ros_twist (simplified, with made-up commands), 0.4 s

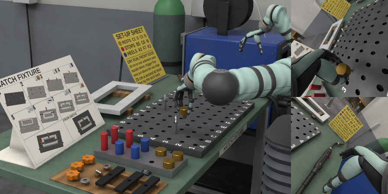R 408 -438 189, 0 0 -100, 100 -9 0, 81, tips 13 -10 103, 18 89 104, 3 90 105. L 434 211 103, 0 0 -100, -91 41 0, 29, tips 12 -19 104, 18 -61 105, 3 -60 105. Base. Camera -166 1516 623, 48 -82 -32, -86 -50 0

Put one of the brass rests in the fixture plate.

right_twist: {linear: {x: -0.001, y: 0.000, z: 0.001}, angular: {x: 0.00, y: 0.00, z: 0.00}}
right_gripper: {position: 0.081}
right_thumb: {thumb_x: 0.000, thumb_y: 0.000, thumb_z: 0.000}
right_index: {index_x: 0.000, index_y: 0.000, index_z: 0.000}
right_middle: {middle_x: 0.000, middle_y: 0.000, middle_z: 0.000}
left_twist: {linear: {x: -0.026, y: -0.094, z: -0.048}, angular: {x: 0.01, y: -0.01, z: -0.49}}
left_gripper: {position: 0.014}
left_thumb: {thumb_x: 0.000, thumb_y: 0.000, thumb_z: 0.000}
left_index: {index_x: 0.000, index_y: 0.000, index_z: 0.000}
left_middle: {middle_x: 0.000, middle_y: 0.000, middle_z: 0.000}
cmd_vel: {linear: {x: 0.000, y: 0.000}, angular: {z: 0.000}}
